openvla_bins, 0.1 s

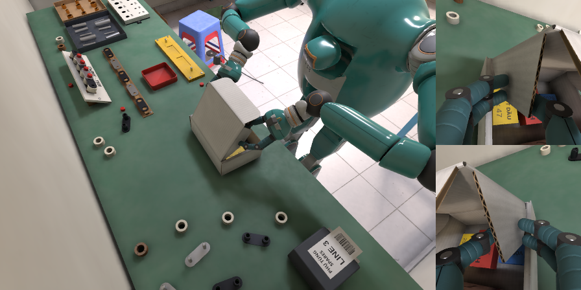R -16 -149 878, -51 86 9, -59 -42 69, 25, tips 0 -20 146, 12 20 146, -12 25 146. L 77 -13 779, -82 41 41, -34 -91 23, 0, tips 0 8 146, 12 -7 145, -12 -8 146. Base. Camera 751, -1 -57 -82

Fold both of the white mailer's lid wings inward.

135 122 131 132 132 125 49 128 128 128 128 128 128 128 127 128 128 128 128 128 128 128 0 128 128 128 128 128 128 128 128 128 128 128 128
